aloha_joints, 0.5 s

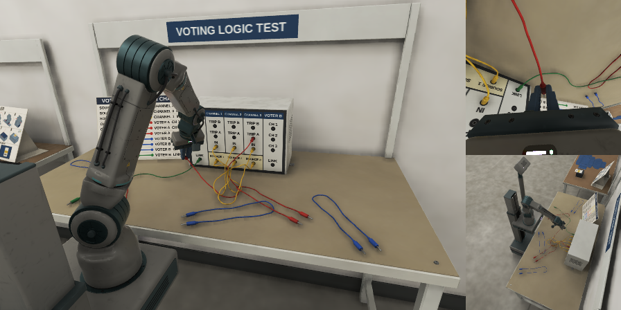R joints 69 22 67 121 7 31 -57, 523 -3 115, 35 36 -87, -71 70 1, 10. Torso joints 454. Base. Camera -413 -493 544, 88 28 -39, 29 -96 -4
[1.201, 0.382, 1.168, 2.109, 0.119, 0.548, -1.001, 0.10, 0.454, 0.000, 0.000, 0.000]

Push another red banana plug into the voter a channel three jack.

[0.772, 0.172, 0.767, 2.153, 0.012, 0.348, -0.237, 0.00, 0.454, 0.000, 0.000, 0.000]
